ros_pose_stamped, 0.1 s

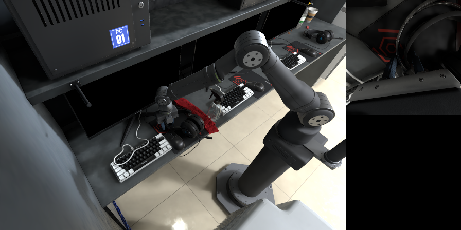R 457 441 24, -8 -6 -100, -22 -97 7, 40. Camera -35 821 887, 48 -40 -78, -61 -79 3
pose: {position: {x: 0.4573, y: 0.4405, z: 0.0243}, orientation: {x: 0.992, y: -0.114, z: -0.034, w: 0.033}}
gripper: {position: 0.0399}

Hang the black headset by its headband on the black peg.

pose: {position: {x: 0.4573, y: 0.4404, z: 0.0242}, orientation: {x: 0.992, y: -0.114, z: -0.035, w: 0.033}}
gripper: {position: 0.0000}
